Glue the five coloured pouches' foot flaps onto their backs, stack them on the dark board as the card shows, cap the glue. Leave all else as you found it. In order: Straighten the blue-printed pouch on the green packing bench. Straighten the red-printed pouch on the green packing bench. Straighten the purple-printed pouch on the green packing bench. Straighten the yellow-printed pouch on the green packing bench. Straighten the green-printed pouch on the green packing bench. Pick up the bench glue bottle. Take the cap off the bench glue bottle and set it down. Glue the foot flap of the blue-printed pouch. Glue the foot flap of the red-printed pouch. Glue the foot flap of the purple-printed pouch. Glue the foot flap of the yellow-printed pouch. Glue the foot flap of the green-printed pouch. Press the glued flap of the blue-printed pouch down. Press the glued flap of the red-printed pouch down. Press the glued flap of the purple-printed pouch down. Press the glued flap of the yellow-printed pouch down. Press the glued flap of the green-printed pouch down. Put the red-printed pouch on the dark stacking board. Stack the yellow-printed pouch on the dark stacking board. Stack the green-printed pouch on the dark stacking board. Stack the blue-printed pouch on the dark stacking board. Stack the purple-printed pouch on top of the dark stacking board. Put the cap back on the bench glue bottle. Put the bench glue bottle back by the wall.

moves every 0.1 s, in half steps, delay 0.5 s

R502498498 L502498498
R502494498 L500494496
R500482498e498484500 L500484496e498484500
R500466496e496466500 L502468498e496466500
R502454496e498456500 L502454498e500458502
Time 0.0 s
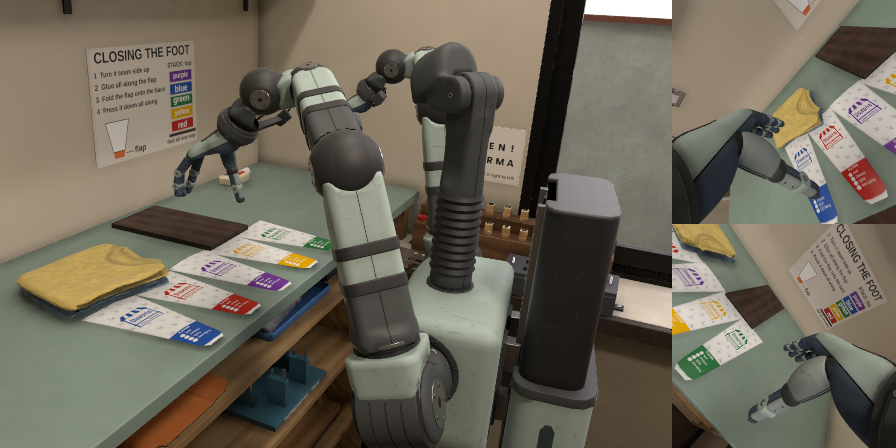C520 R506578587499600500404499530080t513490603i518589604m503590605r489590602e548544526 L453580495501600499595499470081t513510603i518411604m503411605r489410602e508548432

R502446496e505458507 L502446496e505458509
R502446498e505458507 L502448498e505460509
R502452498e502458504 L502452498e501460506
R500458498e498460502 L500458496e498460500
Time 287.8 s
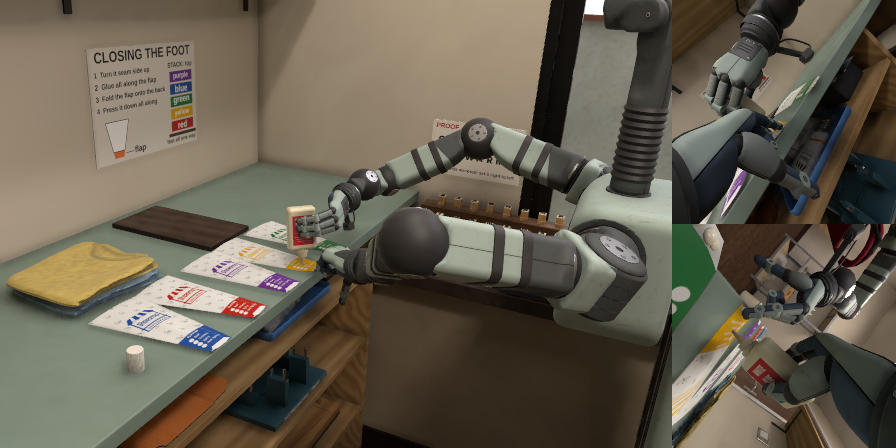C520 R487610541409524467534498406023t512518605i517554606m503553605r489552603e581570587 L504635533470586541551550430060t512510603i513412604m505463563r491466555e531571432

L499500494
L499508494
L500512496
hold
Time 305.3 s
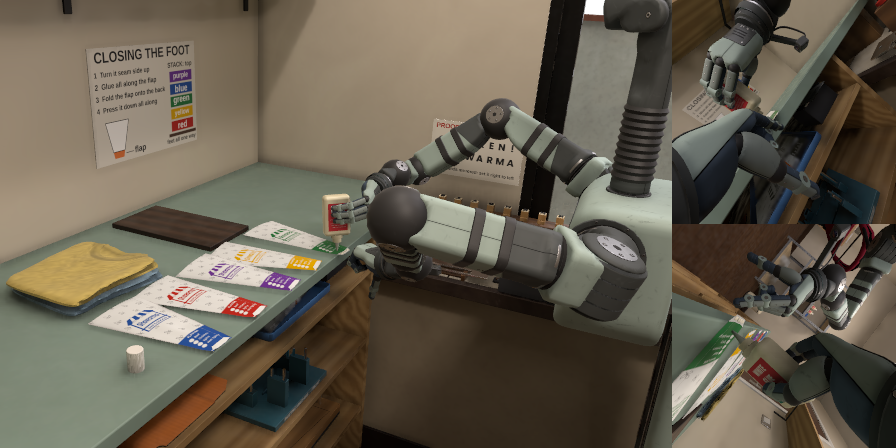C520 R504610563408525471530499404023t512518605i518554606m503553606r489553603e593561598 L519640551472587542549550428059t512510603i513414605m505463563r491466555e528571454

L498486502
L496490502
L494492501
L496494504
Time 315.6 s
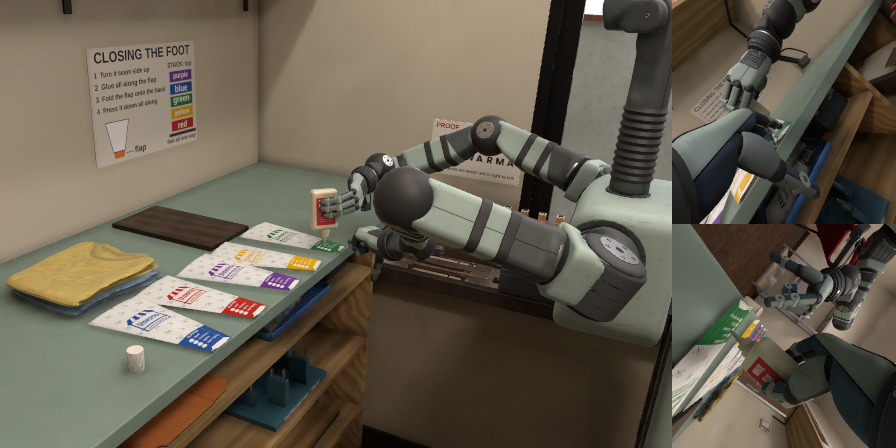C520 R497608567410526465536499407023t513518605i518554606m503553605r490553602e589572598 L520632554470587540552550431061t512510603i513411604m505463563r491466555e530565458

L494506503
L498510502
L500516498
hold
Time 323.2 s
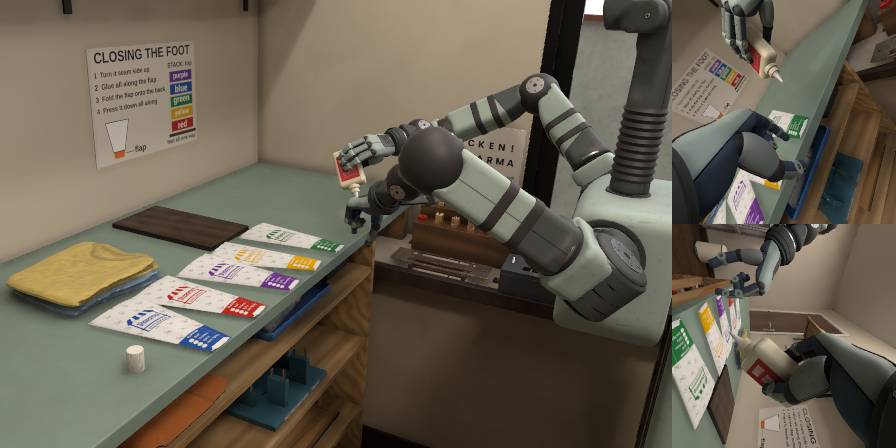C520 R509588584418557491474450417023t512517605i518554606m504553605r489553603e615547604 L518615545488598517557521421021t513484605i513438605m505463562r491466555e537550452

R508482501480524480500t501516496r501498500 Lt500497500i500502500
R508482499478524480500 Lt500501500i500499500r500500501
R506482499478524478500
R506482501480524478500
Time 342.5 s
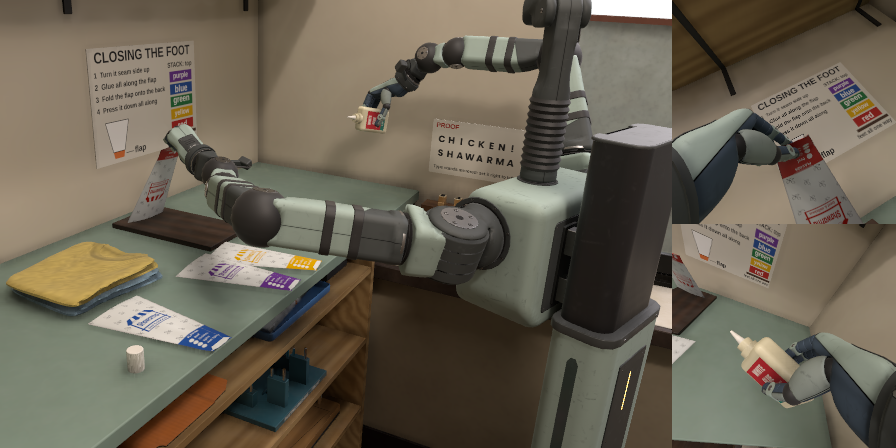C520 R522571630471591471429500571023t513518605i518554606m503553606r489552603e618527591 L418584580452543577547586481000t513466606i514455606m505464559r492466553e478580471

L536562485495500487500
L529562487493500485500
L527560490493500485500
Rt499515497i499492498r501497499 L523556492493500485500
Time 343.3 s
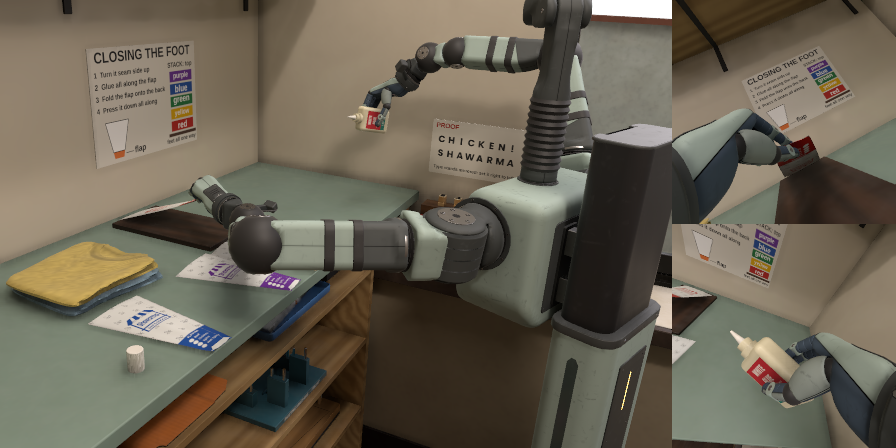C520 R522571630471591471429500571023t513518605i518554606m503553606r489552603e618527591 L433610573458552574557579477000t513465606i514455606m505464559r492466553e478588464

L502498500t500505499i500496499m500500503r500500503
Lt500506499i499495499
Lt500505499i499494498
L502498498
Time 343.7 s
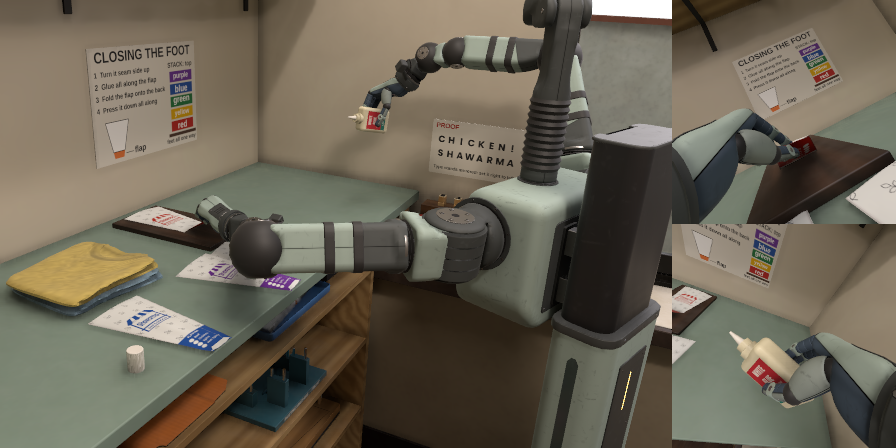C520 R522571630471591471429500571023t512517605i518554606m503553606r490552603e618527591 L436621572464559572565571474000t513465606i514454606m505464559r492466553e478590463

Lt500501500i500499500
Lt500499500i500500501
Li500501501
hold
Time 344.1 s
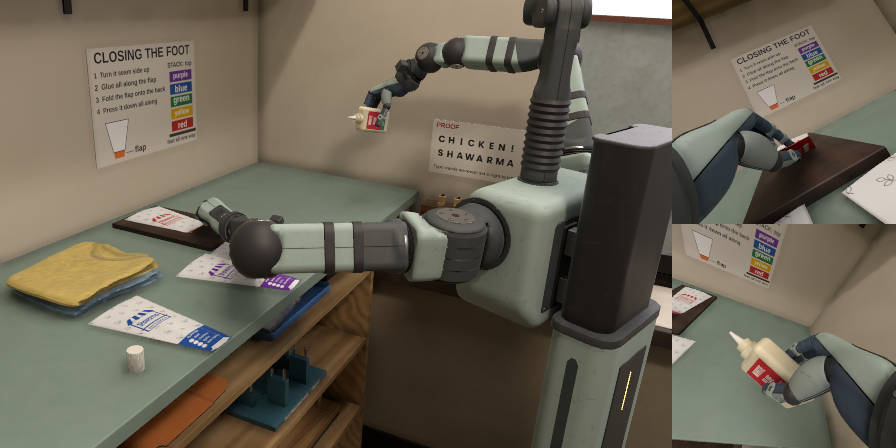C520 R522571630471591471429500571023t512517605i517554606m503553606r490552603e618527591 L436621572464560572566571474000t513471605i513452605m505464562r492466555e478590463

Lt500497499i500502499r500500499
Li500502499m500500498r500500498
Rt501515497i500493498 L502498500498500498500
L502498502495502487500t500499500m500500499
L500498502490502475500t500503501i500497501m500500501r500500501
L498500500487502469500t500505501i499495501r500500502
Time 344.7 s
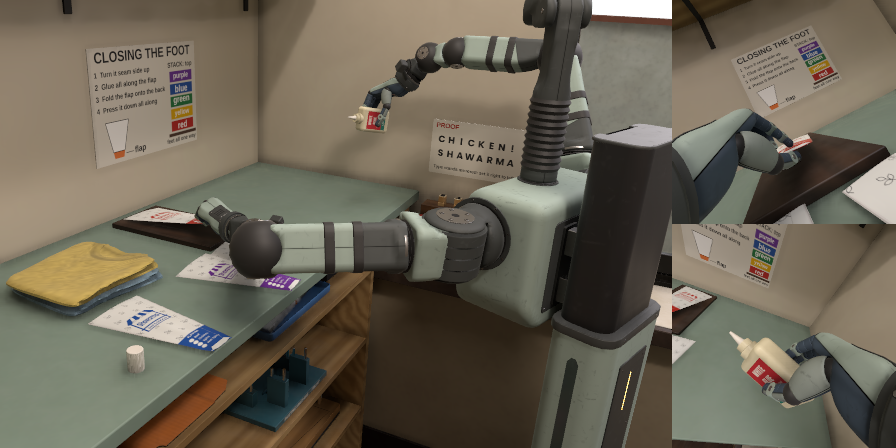C520 R522571630471591471429500571023t512517605i517554606m503553606r490552603e618527591 L436621572464560572566571474002t512471604i513450605m505463562r492466555e478590463

L498500498487502467500i499496501
L500500498487502467500t500505500i499495500m500500501
L500500500485502468500t500501500i500499500
L500502500485502468500t500504500i500497500
L500502500487500469500t500501500i500499500
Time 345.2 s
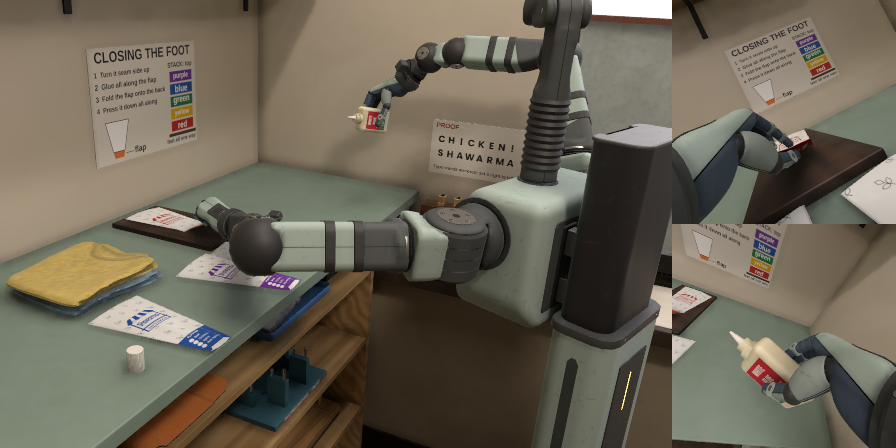C520 R522571630471591471429500571023t512517605i518554606m503553606r490552603e618527591 L436621572471566570572563470000t513470604i513451605m505463561r492466554e478587463

L502504498485500468500t500504500i500496500
L502504498485500468500t500501500i500499500e497490536
L502504500487500469500t500504500i500496500
L504506500487500471500t501501500i500499500
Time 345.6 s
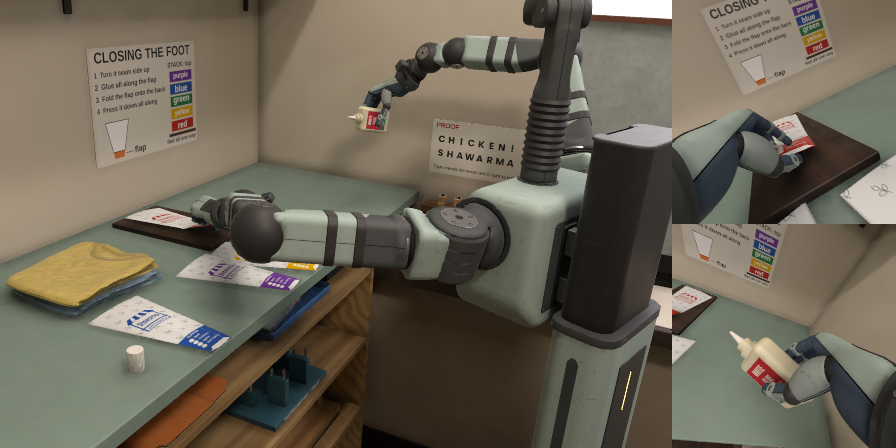C520 R522571630471591471429500571023t513517605i518554606m503553606r490552603e618527591 L436622572490577563584541464008t512475604i513446605m505463563r492466556e478582464

L506500499492500481500t501504500i500496500
L506498497t500501500i499499500
L507498495t500504500i500496500
L509498495t500501500i500499500
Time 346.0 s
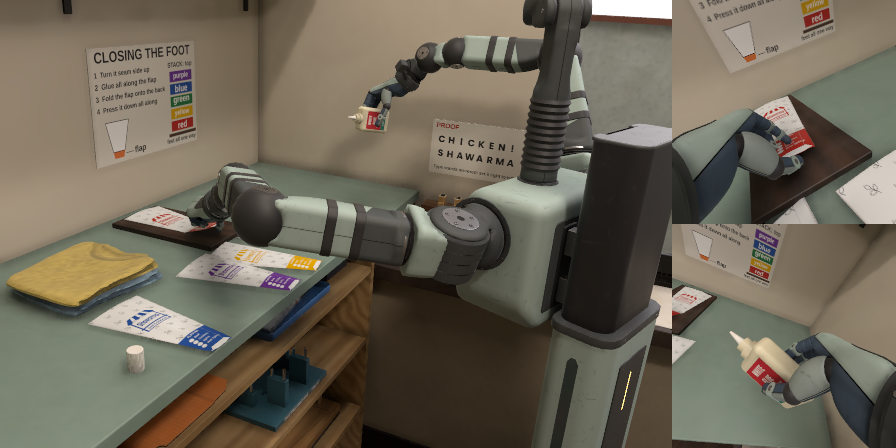C520 R522571630471591471429500571023t513517605i518554606m503553606r490552603e618527591 L437624572509584554591516461012t512478605i513444605m505463563r492466556e478579470

L508500497t500504500i500496500
L506500499t500507500i500493500
L504498498t500509500i500491500
hold
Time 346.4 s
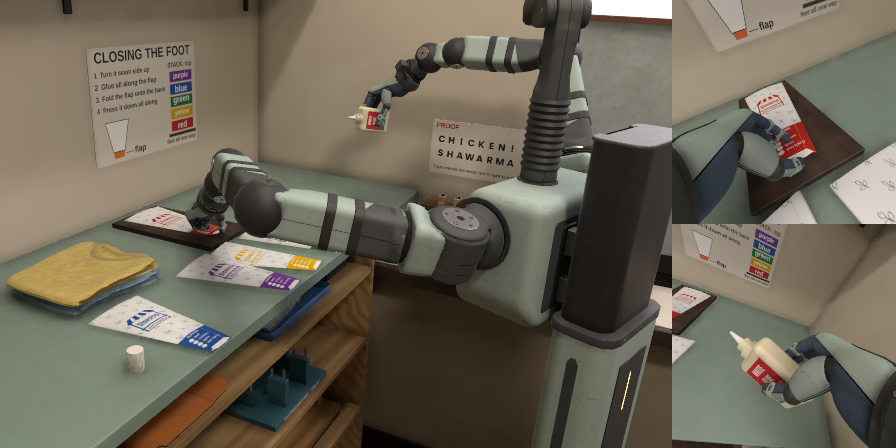C520 R522571630471591471429500571023t513517605i518554606m503553606r490552603e618527591 L438625572521585549592500460016t513481604i513441605m505463563r492466556e478577474

hold
L502496498t500501500i499500500
L504484498t500503500i500497500
L504468500t500501500i500499500
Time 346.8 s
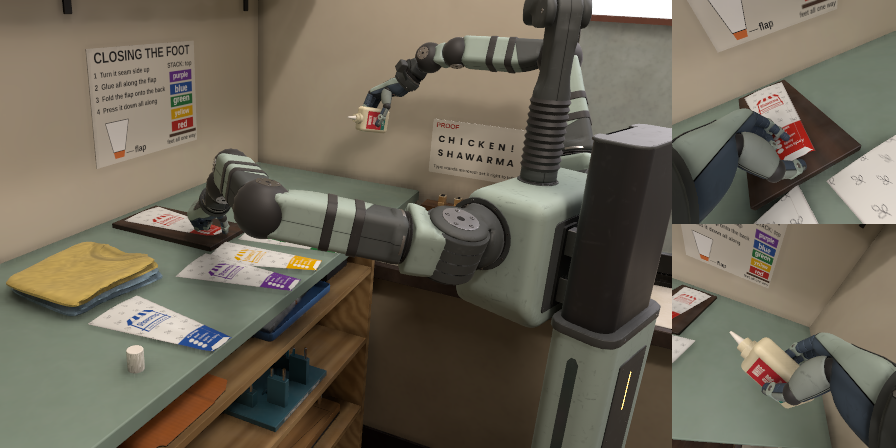C520 R522571630471591471429500571023t513517605i518554606m503553606r490552603e618527591 L439625571521585549592500460022t513485605i513436606m505463563r492466556e478577473

L502440502t500504500i500496500
L500424504t500507500i500493500
L502444504
L502480500
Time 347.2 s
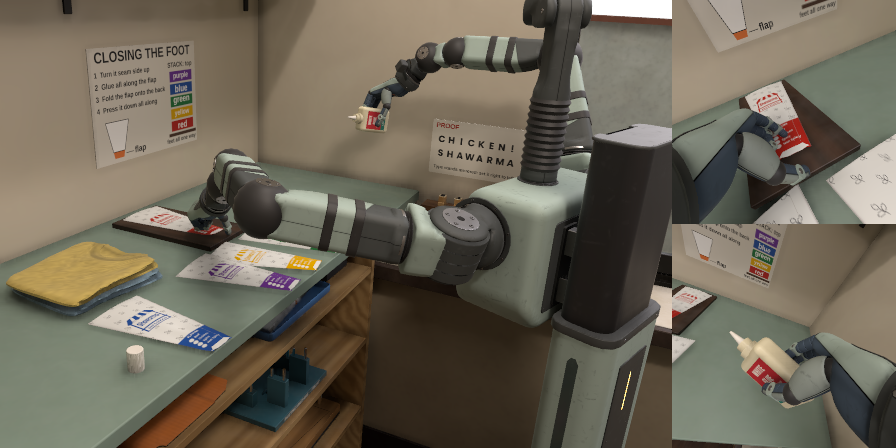C520 R522571630471591471429500571023t513517605i518554606m503553606r490552603e618527591 L439625571521585549592500460032t513491605i513430606m505463563r492466556e478577473

hold
hold
hold
hold
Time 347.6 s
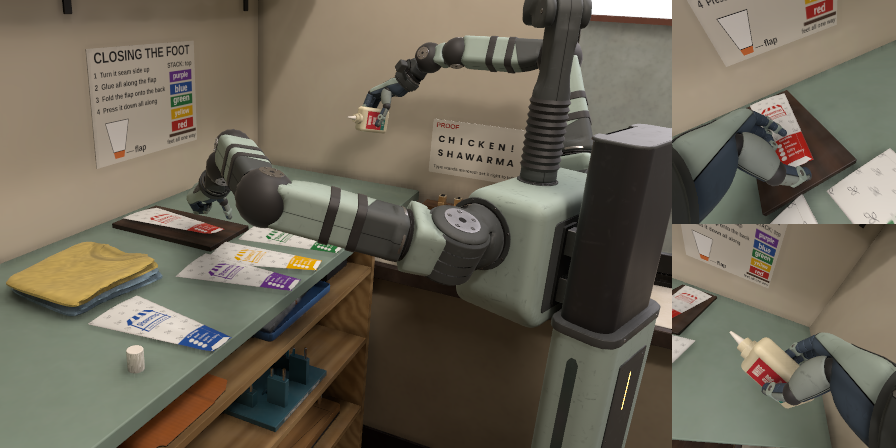C520 R522571630471591471429500571023t513517605i518554606m503553606r490552603e618527591 L439614571521585549592500460038t513495605i512426606m505463563r492466556e479572474

L509500511489510507500t500497500i500502500
L516504522481518514500t500498500i500501500
L520504526476522518500t500497500i500502500m500500498r500500498
L520504524476522520500m500500499r499500500
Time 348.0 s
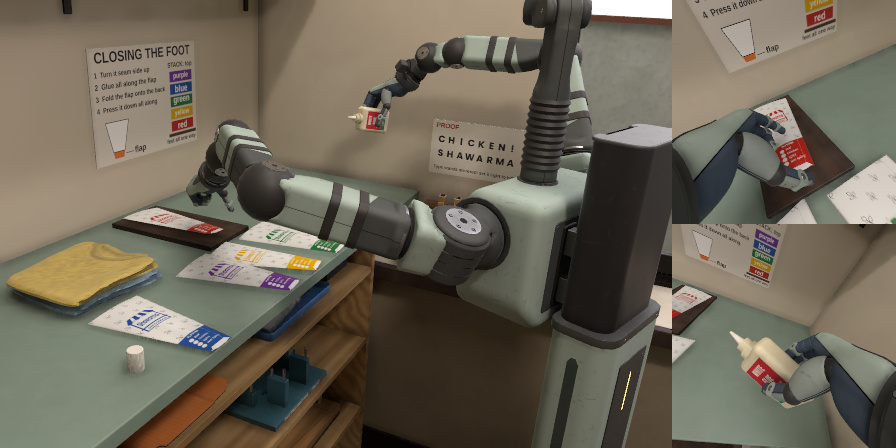C520 R522571630471591471429500571023t513517605i518554606m503553606r490552603e618527591 L438611572521585549592500460045t513500605i513422606m505463563r492466556e479570475

L520504524476522520500t500495500i500505500r500500501
L518504524476522518500t500492500i500508500m500500501r500500501
L518504524476522518500t500490500i500510500
L520506524476522518500t500490500i500511500
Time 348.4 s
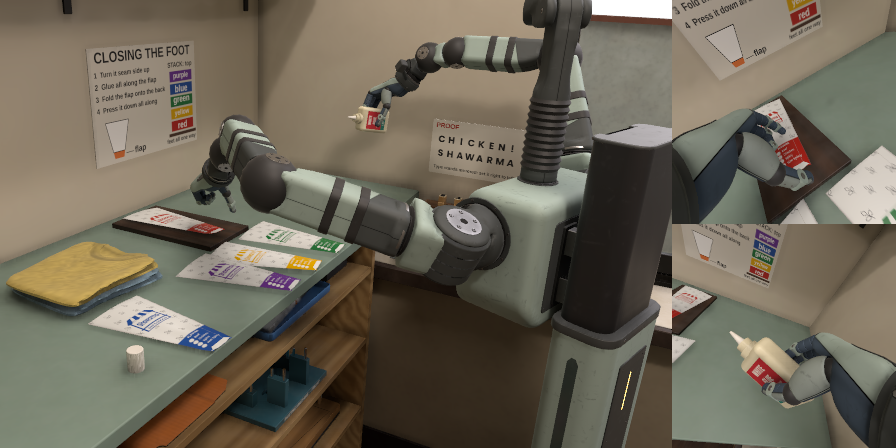C520 R522571630471591471429500571023t513517605i518554606m503553606r490552603e618527591 L440612574519590539588502452042t513498605i513423606m505463563r492466556e480569479

L520506524476522518500t500491500i500510500
L518506522478520518500t500493500i500505500
L511502513487512511500t500498500i500503500
L506500503496504504500t500501500i500503500
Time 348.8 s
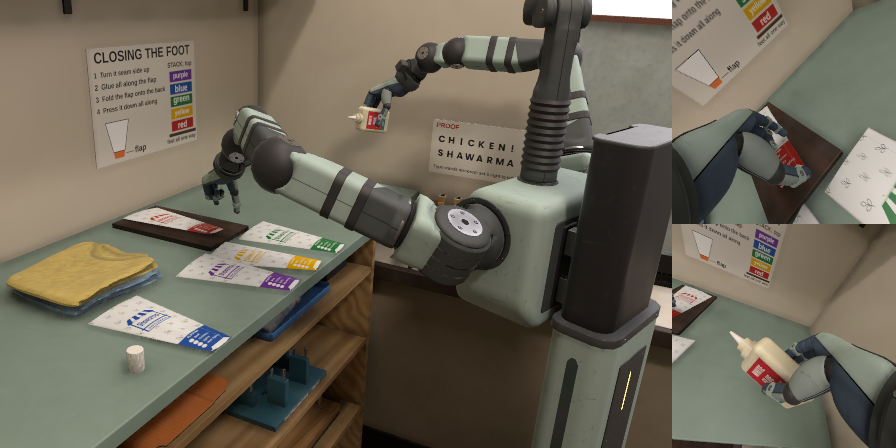C520 R522571630471591471429500571023t513517605i518554606m503553606r490552603e618527591 L444614579511598519578504437033t513492605i513430606m505463562r492466556e482564489

Lt500499499i500505499m500500499r500500499
Lt500498500i500501500m500501500r500500499
Lm500500501r500501500
Lm500500501r500500501
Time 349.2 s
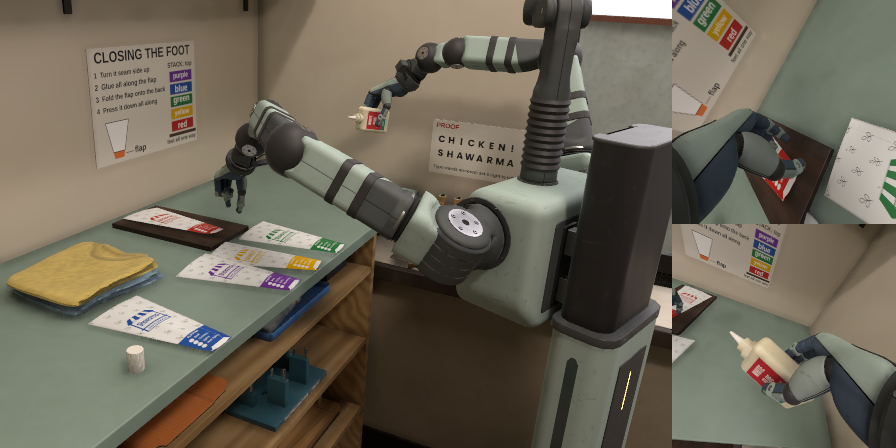C520 R522571630471591471429500571023t513517605i518554606m503553606r490552603e618527591 L447616584500600502567502426018t513482605i513440606m505463562r492466556e486560499

B497499501
B487496505
B474492510
B461488514
B451485518
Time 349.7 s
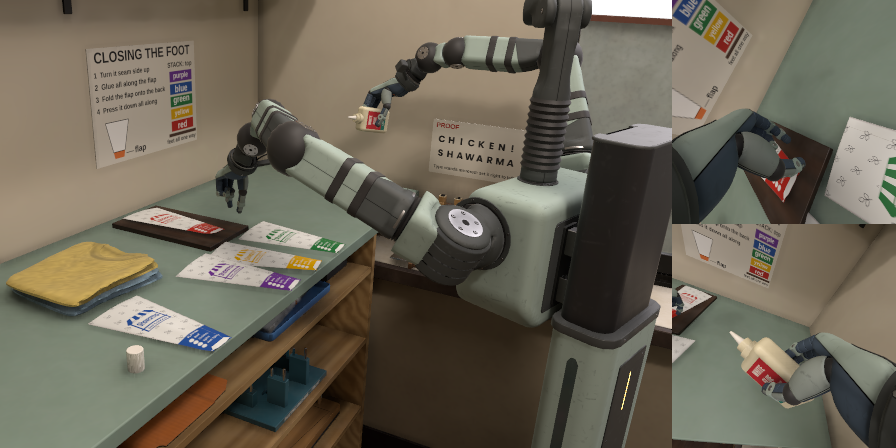C520 R522571630471591471429500571023t513517605i518554606m503553606r490552603e618527591 L447616584499600501566501425015t513481604i513442606m505464562r492466555e487560501

L506494497 B445482521
B443482521
B444482521
B450484519
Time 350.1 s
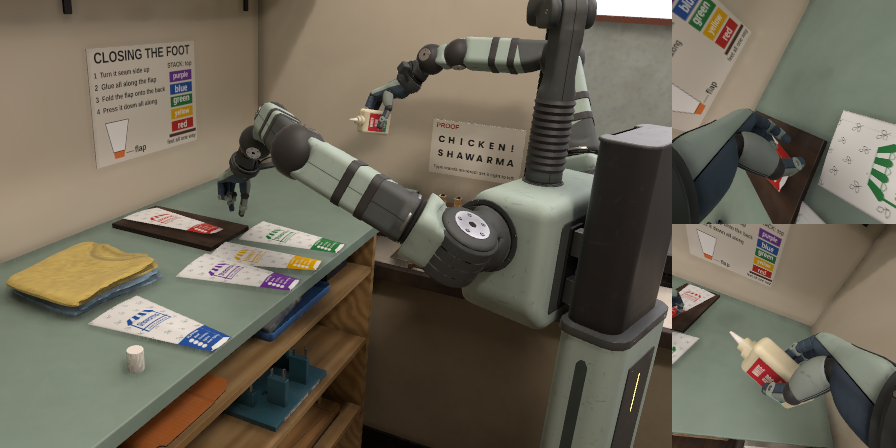C520 R524572627472591470428501570023t513517605i518554606m503553606r490552603e622527588 L450617579500600501568501426015t513480605i513441606m505464563r492466556e492560496

B458487516
Rt502516497r500498499 B470491511
B483495506
hold
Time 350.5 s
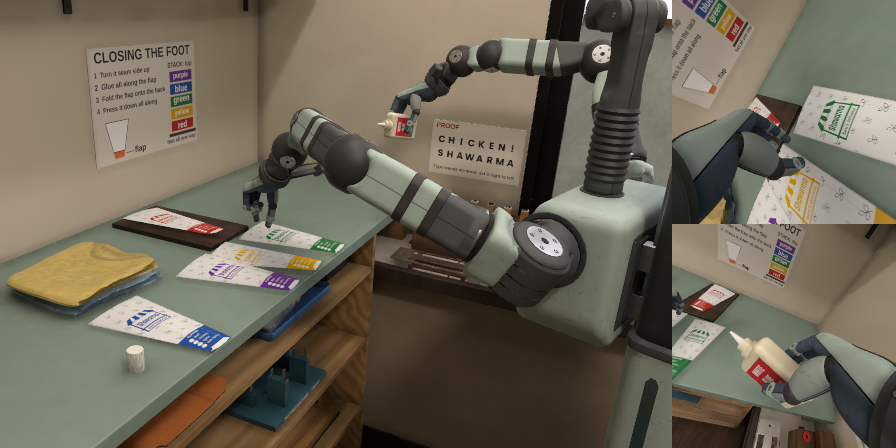C520 R540571611473591469424500565023t513517605i518554606m503553606r490552603e639527579 L468615559499600501572501430015t513480605i513441606m505464563r492466556e514560479

hold
hold
hold
hold
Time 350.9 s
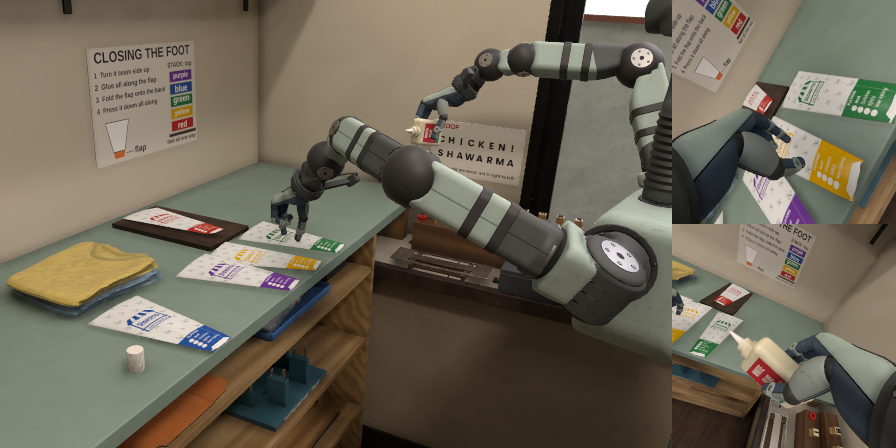C520 R553571599474591468421500562023t513517605i518554606m503553606r490552603e652527572 L483615543499600501575502434015t513480605i513441606m505464563r492466556e533560467

Rt500515497i500492498r500499500
hold
hold
hold
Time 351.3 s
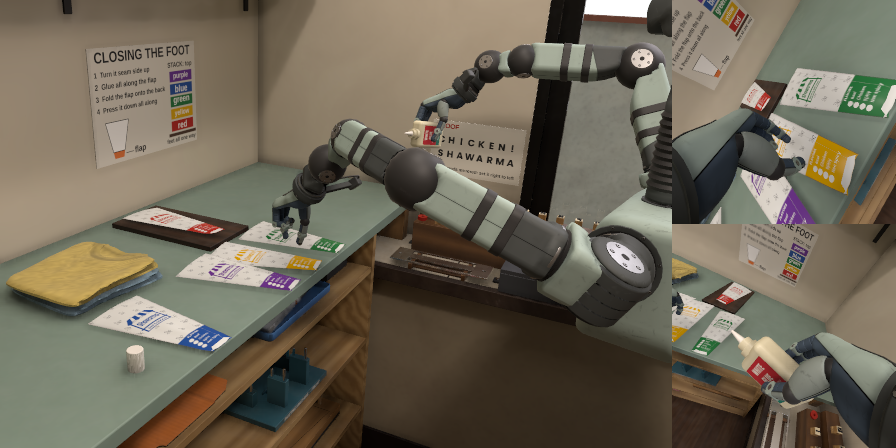C520 R552572599475591467421500561023t514518605i518554606m503553606r489552602e653527572 L483616543499600501575501434015t513480605i513441606m505464563r492466556e534560466

hold
L500520500
L494542501500502500500
L492552501
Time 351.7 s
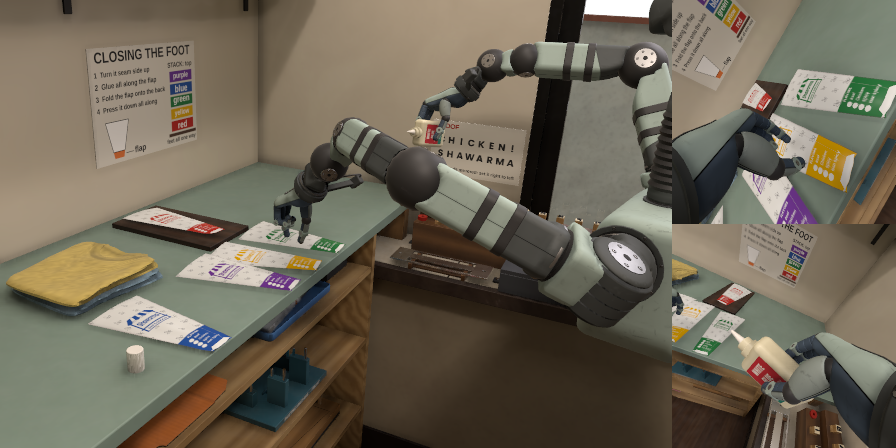C520 R553571598475591467421500561023t514518605i518554606m503553606r489552603e653527571 L484615543499600501575501434015t513480605i513441606m505464563r492466556e534560465

Rt499515497r500498499 L492548501500502502500
L498538500
L504524498500502500500
L516512496502508500500
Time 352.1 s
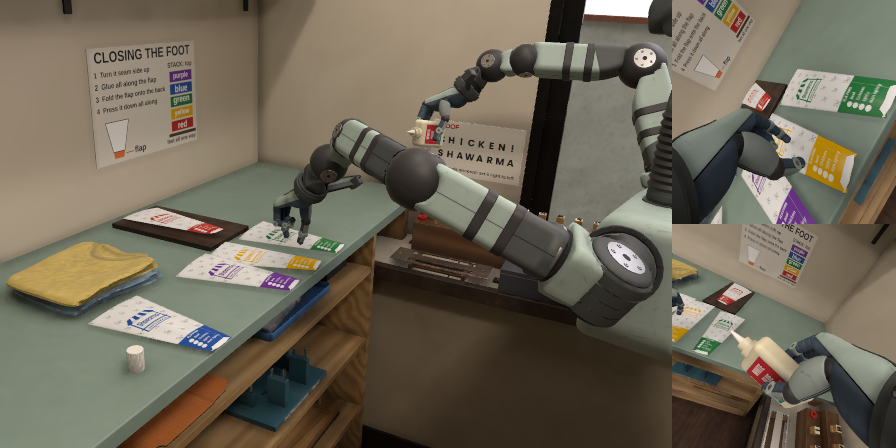C520 R553571598475591467421500561023t513518605i518554606m503553606r489552603e653527571 L484617543499600501575502434015t513480605i513441606m505464563r492466556e534561465

L527506492500516500500
L533506491500518500500
L535504491500520500500t501504501
L537504489498520500500
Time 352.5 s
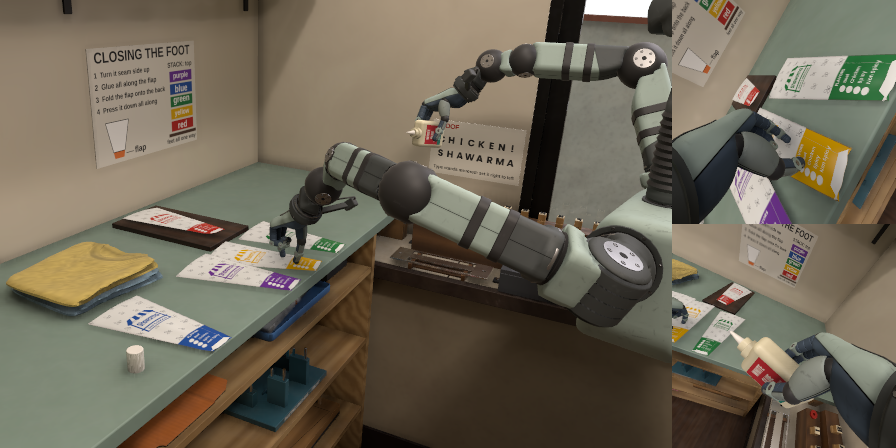C520 R553571598475591467421500561023t513518605i518554606m503553606r489552603e653527571 L482628543499600501574501433015t513480605i513441606m505464563r492466556e532566466

L533504491498518500500t502506501
L521498494500512500500t502506501
L513490495t502507501
L519476490
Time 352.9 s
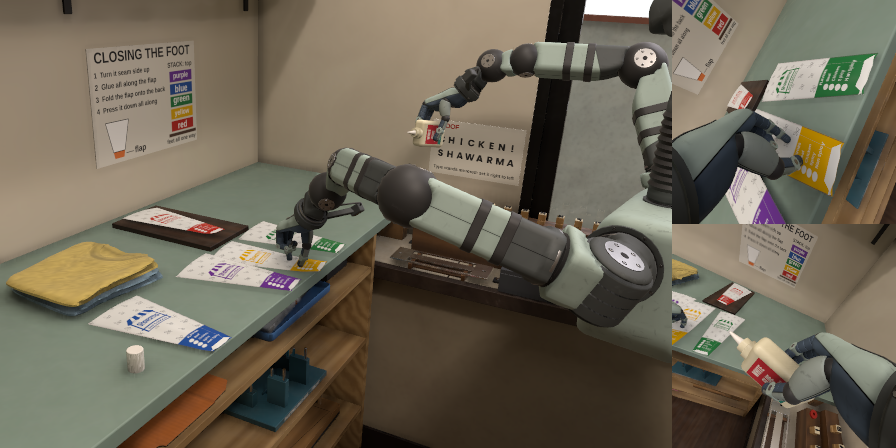C520 R553571598475591467421500561023t513518605i518554606m503553606r489552602e653527571 L486629542498600502568502427012t512477604i513441606m505464563r492466556e531566462

L529464487t500501500
L523472490t499498500
Lt499497500e498504500
L502500498
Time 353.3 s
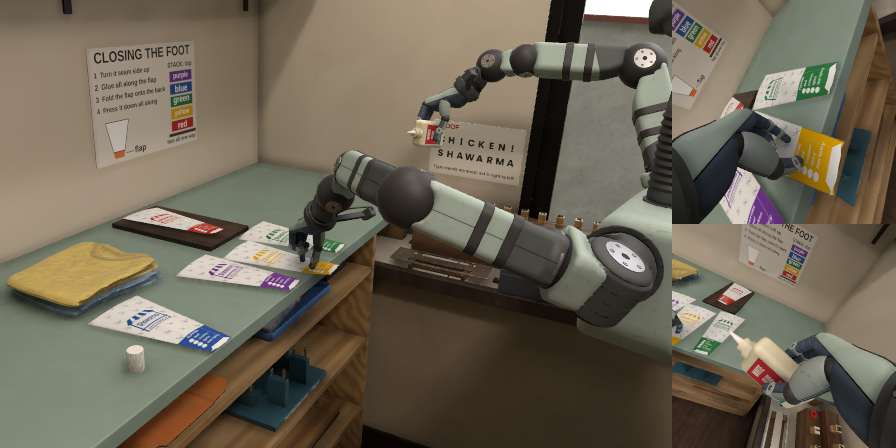C520 R553571598475591467421500561023t513518605i518554606m503553606r489552602e653527571 L492628541498600501558502419014t513479604i513441606m505464563r492466556e531565457

hold
L502498498502498500500
L511498493514494501500
L519498488528490505500
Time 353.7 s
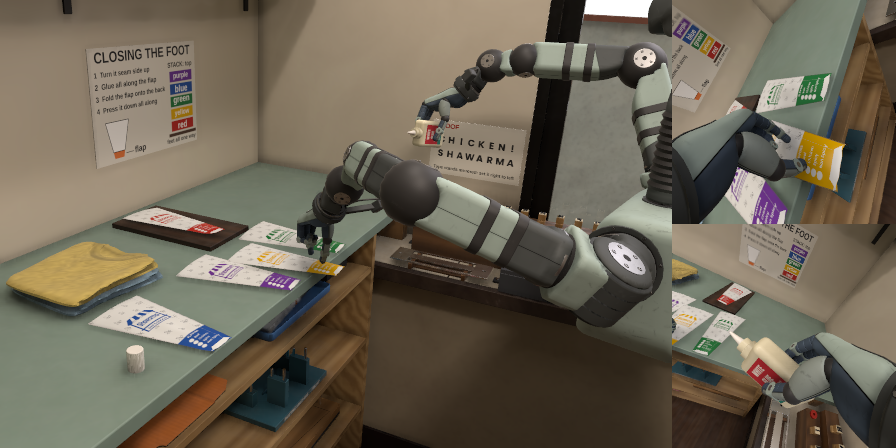C520 R553571598475591467421500561023t513518605i518554606m503553606r489552602e653527571 L496623539498600502558502419018t513483605i513441606m505464563r492466556e532562454

L524500484536488505500
L525500486538486506500
L523502486536486505500
L523502488533486507500
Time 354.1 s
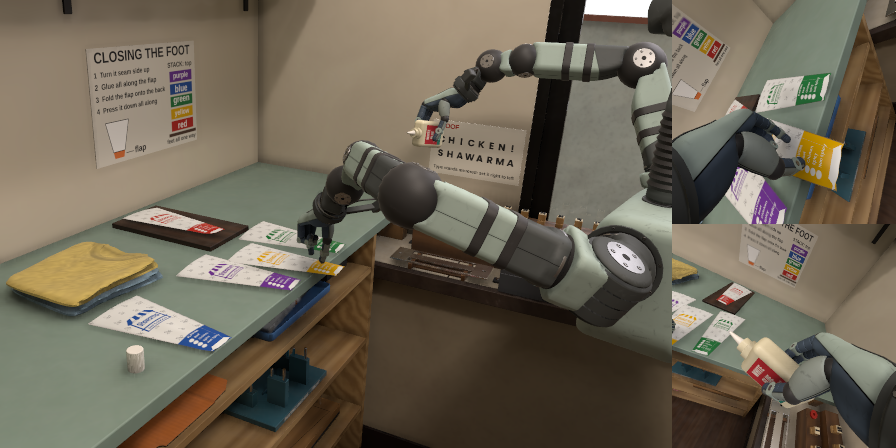C520 R553571598475591467421500561023t513518605i518554606m503553606r489552602e653527571 L496623539499600502559502419015t513480605i513441606m505464563r492466556e531563453

L525504488533488507500
L525504488535488507500
L525504486536488505500
L525502486536488505500
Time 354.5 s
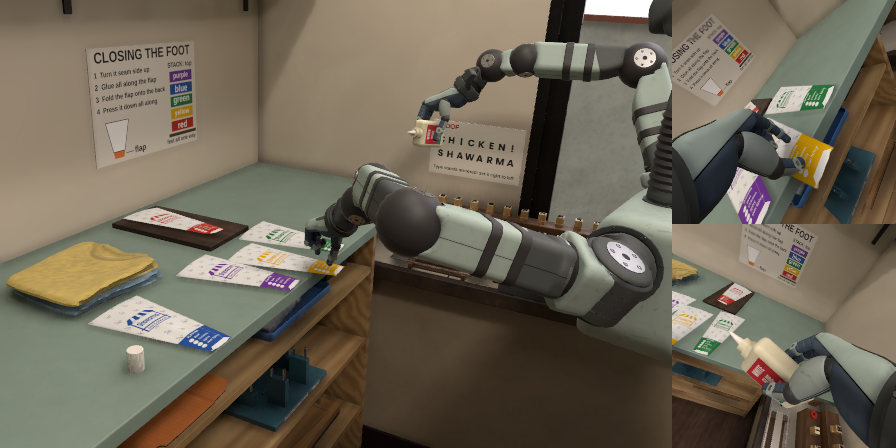C520 R553571598475591467421500561023t513518605i518554606m503553606r489552602e653527571 L501623537494597525565523428015t513480605i513441606m505464563r492466556e530568439

L525504488535488507500
L525506490535488509500
L521508492531490513500e498570504
L517510494526494519500e494582518
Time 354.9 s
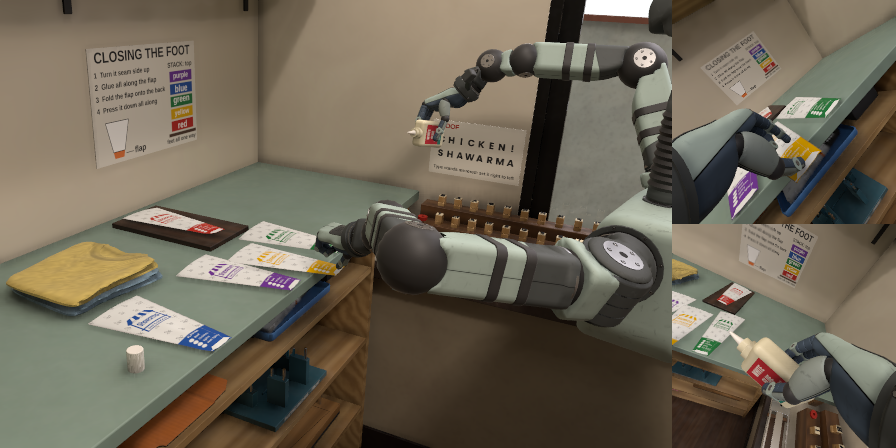C520 R553571598475591467421500561023t513518605i518554606m503553606r489552602e653527571 L505624536486587548570543443015t513480605i513441606m505464563r492466556e531577428

L513512495522496524500e495580532
L510514497521496530500
L510516497519498536500
L508518499514500540500e507568533
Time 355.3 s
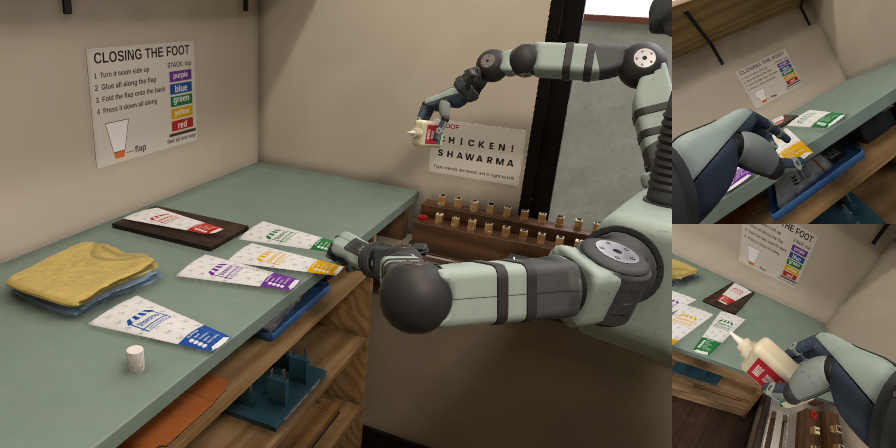C520 R553571598475591467421500561023t513518605i518554606m503553606r489552602e653527571 L510624534477570567572559463015t513480605i513441606m505464563r492466556e532587423

L508516501514500540500e514570521
Ri499492497r500499500 L506516501515500538500e519568516
L494514503511500531500e517552512
L475510508508500523500e511532509
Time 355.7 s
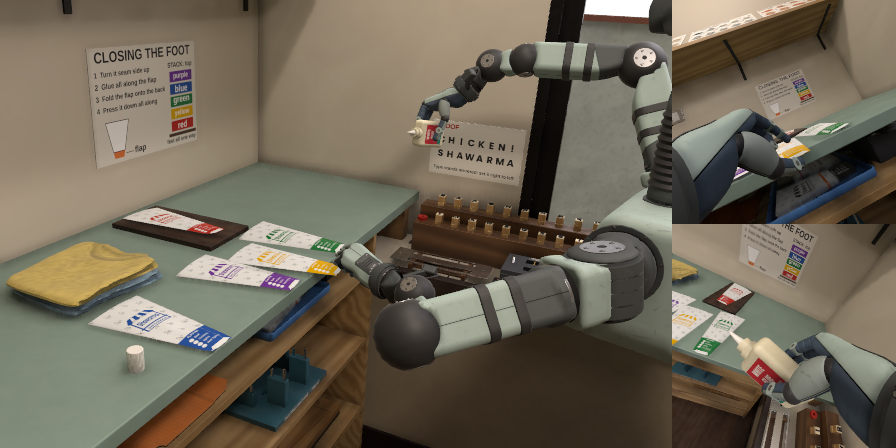C520 R553571598475591467421500561023t513518605i518554606m503553606r489552602e653526572 L512626532464553577563574478015t513480605i513441606m505464563r492466556e531603428

L465504513505500513500e505516511
L459500514
L467498511
hold
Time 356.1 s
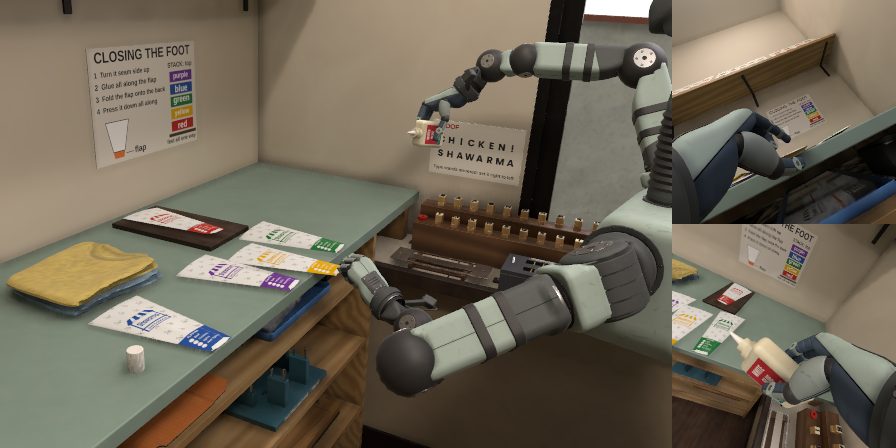C520 R553571598475591467421500561023t512518605i518554606m503553606r489552603e653527571 L513629532452533581540591487015t513480605i513441606m505464563r492466556e534617432

hold
Lt500498500i500502500
Lt500495500i500505500
Lt500494500i500506500
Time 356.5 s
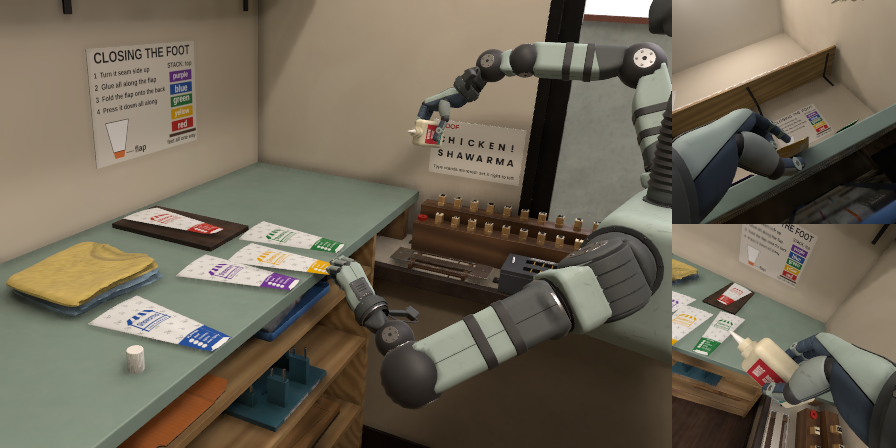C520 R553571598475591467421500561023t512518605i518554605m503553606r489553603e653527571 L506631535448524582530595490015t513480605i513441606m505464563r492466556e535621435

Lt500494500i500507500
Lt500494500i500507500
Lt500494500i501507500
Lt500494500i501507500
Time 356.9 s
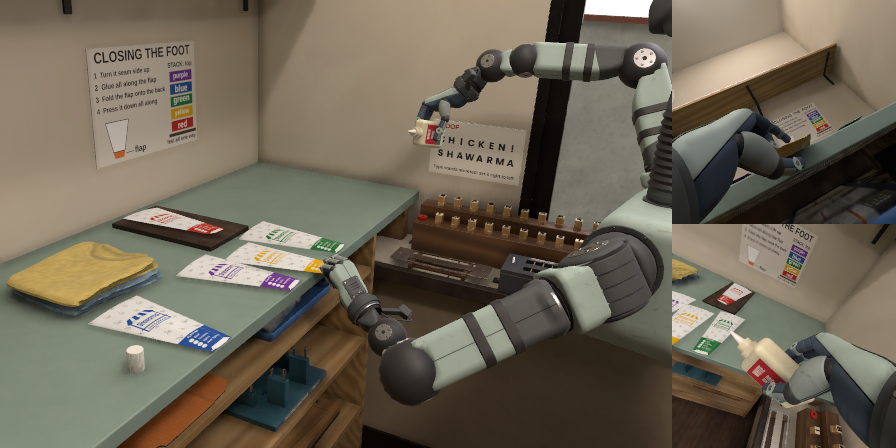C520 R553571598475591467421500561023t512518605i518554605m503553606r489553603e653527571 L504631535448524582530595490015t513480605i513442606m505464563r492466556e535621435

Lt500494499i501507499
Rt501516496i500492498r500498499 Lt500493499i501508498
Lt500494500i501507498
Lt500494500i501507498
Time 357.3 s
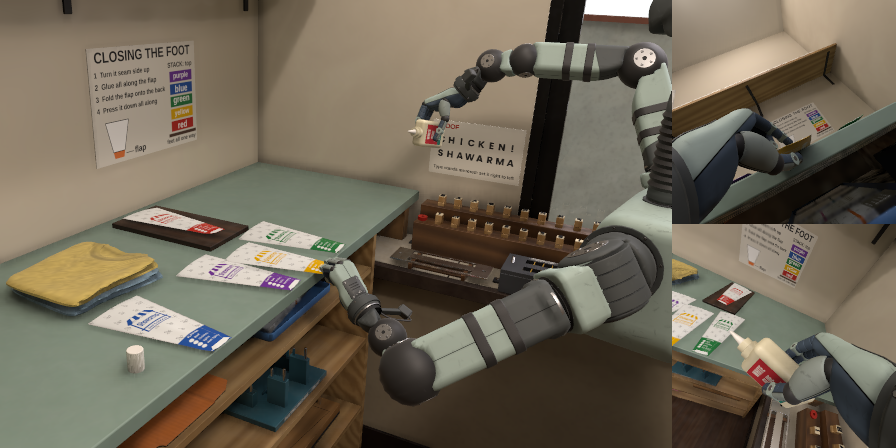C520 R553571598475591467421500561023t512518605i518554605m503553606r489553603e653527571 L504631535448525582530595490004t513473605i513449606m505464563r492466556e535621435

Lt500495498m500500499r500500499
Lt500494498i501507498m500500498r500500498
Li501507498
Lm500500498r500500498
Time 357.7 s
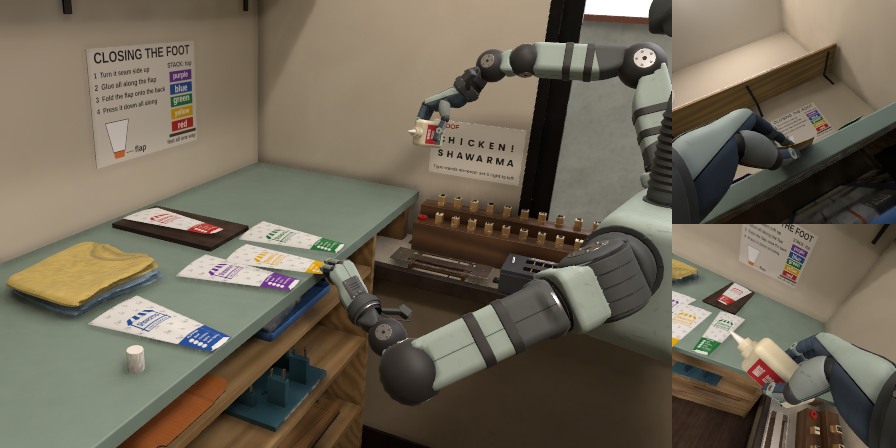C520 R553571598475591467421500561023t512518605i518554605m503553606r489553603e653527571 L504631535448525582530595490000t513468605i514455606m505464563r492466556e535621435

Lm500500498
hold
Lr500500499
hold
